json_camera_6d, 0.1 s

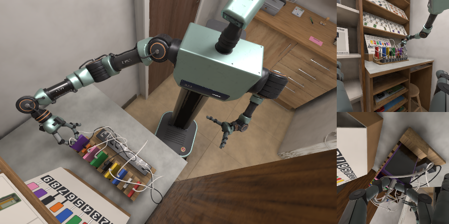R -458 134 771, 47 71 53, 1 -60 80, 56, tips 0 -16 144, 12 104 128, -12 11 142. L 276 118 985, -91 12 -40, -30 -86 42, 126, tips 0 96 132, 12 -103 128, -12 -103 128. Base. Camera 1848, 12 -42 -90
{"right": {"position": [-0.458, 0.134, 0.771], "rotation": [-0.880, 0.376, 0.290, 0.007, -0.600, 0.800], "gripper": 0.056, "thumb": [0.000, -0.016, 0.144], "index": [0.012, 0.104, 0.128], "middle": [-0.012, 0.011, 0.142]}, "left": {"position": [0.276, 0.118, 0.985], "rotation": [0.294, -0.500, -0.815, -0.298, -0.858, 0.418], "gripper": 0.126, "thumb": [0.000, 0.096, 0.132], "index": [0.012, -0.103, 0.128], "middle": [-0.012, -0.103, 0.128]}, "base": [0.000, 0.000, 0.000]}

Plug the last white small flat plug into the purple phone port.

{"right": {"position": [-0.458, 0.135, 0.771], "rotation": [-0.880, 0.376, 0.289, 0.006, -0.600, 0.800], "gripper": 0.065, "thumb": [0.000, -0.019, 0.145], "index": [0.012, 0.104, 0.128], "middle": [-0.012, 0.023, 0.143]}, "left": {"position": [0.276, 0.118, 0.985], "rotation": [0.294, -0.501, -0.814, -0.298, -0.857, 0.420], "gripper": 0.126, "thumb": [0.000, 0.096, 0.132], "index": [0.012, -0.103, 0.128], "middle": [-0.012, -0.103, 0.128]}, "base": [0.000, 0.000, 0.000]}
